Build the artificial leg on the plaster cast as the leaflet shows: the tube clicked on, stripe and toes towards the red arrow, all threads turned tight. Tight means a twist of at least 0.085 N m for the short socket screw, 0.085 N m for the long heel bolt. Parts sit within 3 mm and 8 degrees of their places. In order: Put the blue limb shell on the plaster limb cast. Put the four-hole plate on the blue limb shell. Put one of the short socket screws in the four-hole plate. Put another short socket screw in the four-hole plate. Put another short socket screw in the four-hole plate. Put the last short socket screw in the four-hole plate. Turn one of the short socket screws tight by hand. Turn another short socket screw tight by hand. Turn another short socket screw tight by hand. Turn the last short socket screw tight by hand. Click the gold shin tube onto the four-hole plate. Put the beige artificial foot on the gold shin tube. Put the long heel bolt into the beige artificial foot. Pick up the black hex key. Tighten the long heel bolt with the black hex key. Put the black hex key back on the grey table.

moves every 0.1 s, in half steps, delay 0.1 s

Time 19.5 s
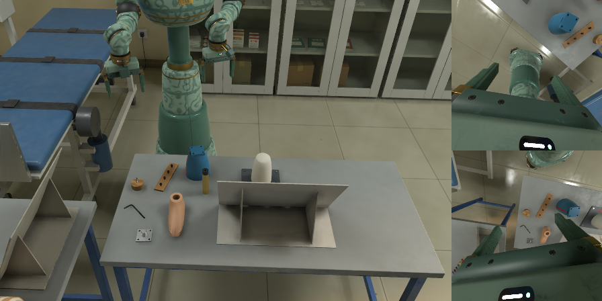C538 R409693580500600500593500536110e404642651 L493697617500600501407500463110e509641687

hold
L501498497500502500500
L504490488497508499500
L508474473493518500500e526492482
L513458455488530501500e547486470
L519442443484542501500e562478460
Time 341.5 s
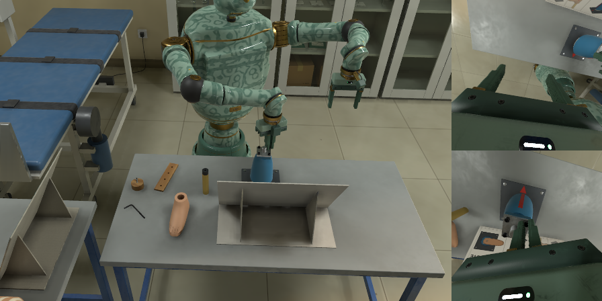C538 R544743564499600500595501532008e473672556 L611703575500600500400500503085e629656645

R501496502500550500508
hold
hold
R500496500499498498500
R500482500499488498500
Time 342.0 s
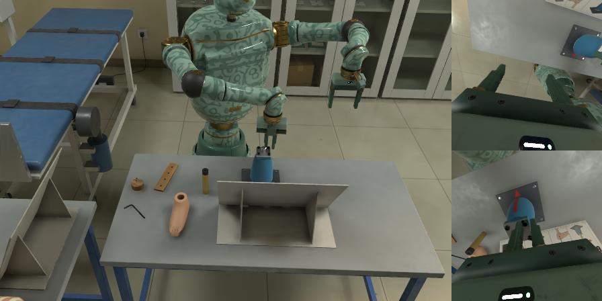C538 R544743564499600500600501492016e474669556 L611703575500600500400500503085e629656645

R498466501500472500500
R498466501500438500500
R498476501500406500500
R498490501498388501500
R498498501498384501500
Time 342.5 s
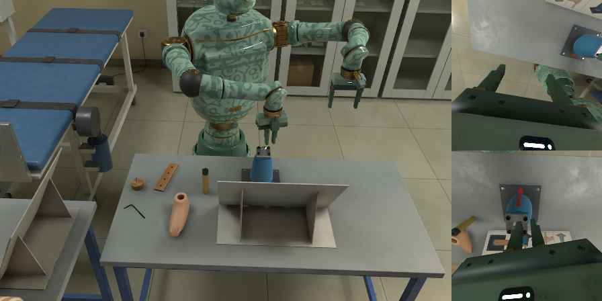C538 R544737564500600500594500533016e472668556 L611703575500600500400500503085e629656645

R498500501498386501500
R498500501498386501500
R498500501498386501500
R499500503498386501500e501540502
R498500501498386501500
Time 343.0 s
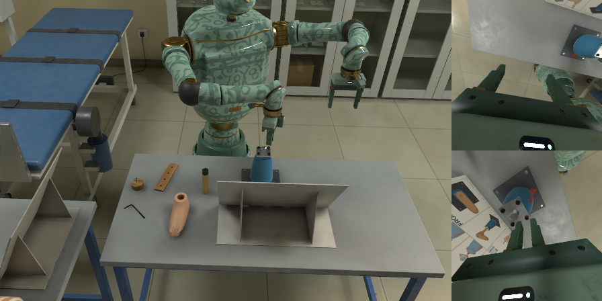C538 R544736564500600500519500598016e471677555 L611703575500600500400500503085e629656645

R498502501498384501500
R500500500498386501500
R499500503498386501500
R499500503498386501500e503536508
R498500501500386500500
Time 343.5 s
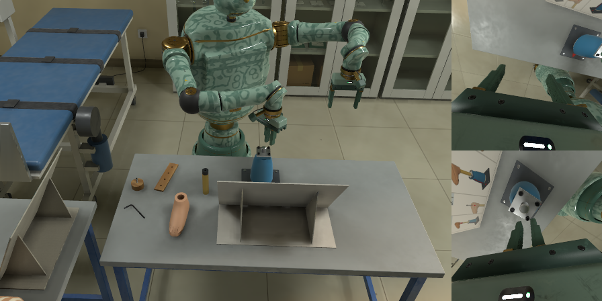C538 R544736564500600500426500567016e471686556 L611703575500600500400500503085e629656645

R498500501500386500500
R498500501498384501500
R500500500498384501500e508536512
R498500501500386500500
R499500503500386500500
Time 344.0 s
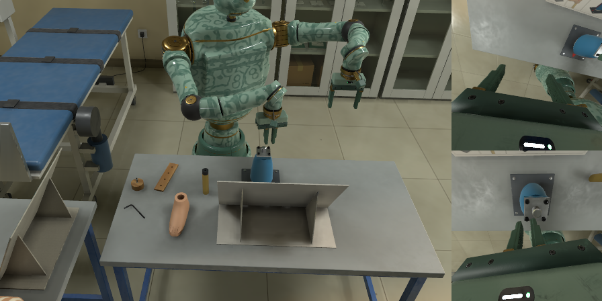C538 R544736564500600500405500470016e473695558 L611703575500600500400500503085e629656645

R499500503500386500500
R498500501500386500500
R498500501500388500500e503512505
R501500502500402500500e500502500
R500498500499422498500
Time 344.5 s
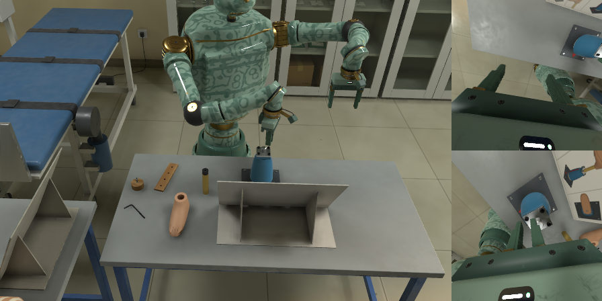C538 R544736564500600501476501403016e474701561 L611703575500600500400500503085e629656645

R498500501500454500500
R498500501500482500500
hold
hold
R500512500
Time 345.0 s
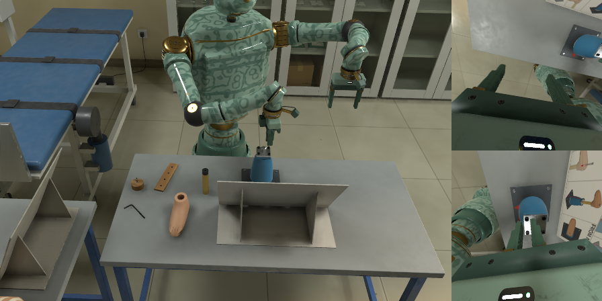C538 R544736564500600501514500401016e474702561 L611703575500600500400500503085e629656645

R498524501
R499530503
R498528501
R498518501
R500506500498500501483
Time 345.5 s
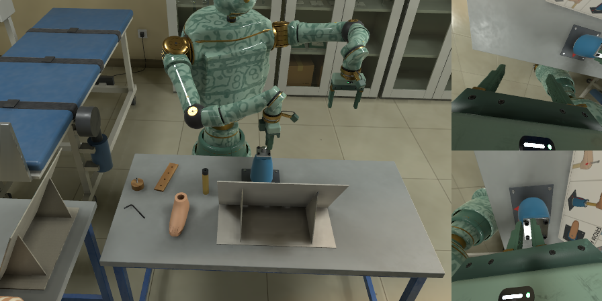C538 R544742564500600501514501401016e474707563 L611703575500600500400500503085e629656645

hold
hold
hold
R498498501500506500500
R498498501499532498500
